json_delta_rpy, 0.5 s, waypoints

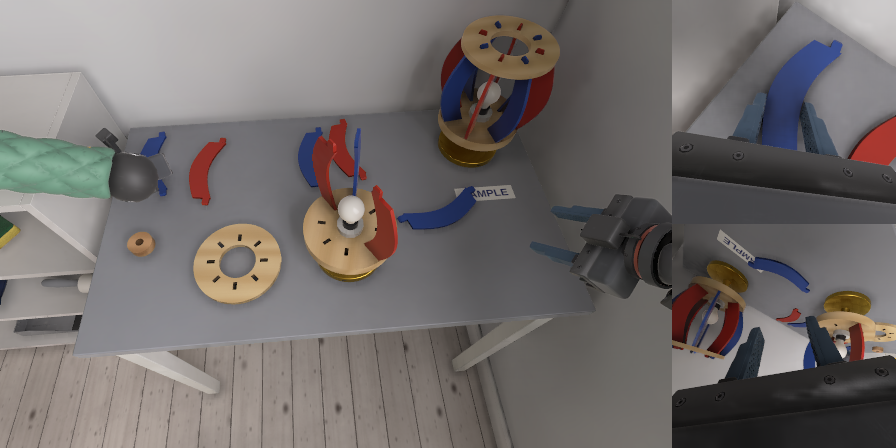R 813 -116 228, 34 60 -72, -91 3 -41, 49. L 640 646 16, 34 62 -71, 87 -49 0, 41. Base. Camera 425 -6 697, 42 28 -86, 55 -84 0

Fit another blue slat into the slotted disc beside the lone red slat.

{"right": {"position": {"x": -0.1, "y": -0.4, "z": 0.0}, "rotation": {"roll": 0.2, "pitch": 0.2, "yaw": 0.2}}, "left": {"position": {"x": 0.0, "y": 0.3, "z": 0.0}, "rotation": {"roll": -0.2, "pitch": 0.2, "yaw": -0.4}, "grip": 0.30}, "base": {"forward": -0.4, "left": 0.3, "turn_left": 0.0}}
